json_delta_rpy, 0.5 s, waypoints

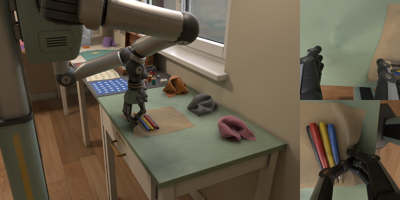R 338 -1 786, -3 1 -100, -100 2 3, 0, tips 0 -1 140, 23 1 143, 0 10 147, -23 3 144. L 443 198 818, 0 0 -100, 0 -100 0, 126, tips 0 76 145, 23 -74 147, 0 -74 147, -23 -74 147. Base. Camera -33 -996 1327, 38 84 -39, 91 -41 -1

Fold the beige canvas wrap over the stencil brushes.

{"right": {"position": {"x": 20.6, "y": -0.3, "z": 18.0}, "rotation": {"roll": -0.2, "pitch": -1.3, "yaw": 0.0}, "thumb": {"thumb_x": 0.0, "thumb_y": 5.9, "thumb_z": -2.1}, "index": {"index_x": 0.0, "index_y": -0.8, "index_z": -0.1}, "middle": {"middle_x": 0.0, "middle_y": -12.7, "middle_z": -4.7}, "ring": {"ring_x": 0.0, "ring_y": -2.2, "ring_z": -1.0}}, "left": {"position": {"x": -0.1, "y": -0.1, "z": 0.1}, "rotation": {"roll": 0.0, "pitch": -0.1, "yaw": 0.0}}}
